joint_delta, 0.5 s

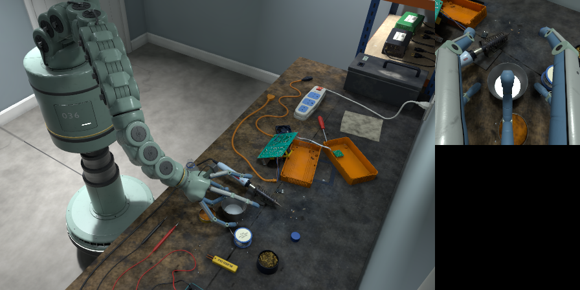R joints -45 31 15 12 77 16 15, 537 485 40, 8 76 -64, 53 -58 -62, 124, tips 0 -100 191, 95 -31 192, 38 53 191, 23 -31 116, -62 -20 191. Torso joints 204. Camera 1261 266 969, -73 16 -67, 21 98 1

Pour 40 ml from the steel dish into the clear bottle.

R508476504518475492488501t500500500i500500500m500500500r500500500l500500500
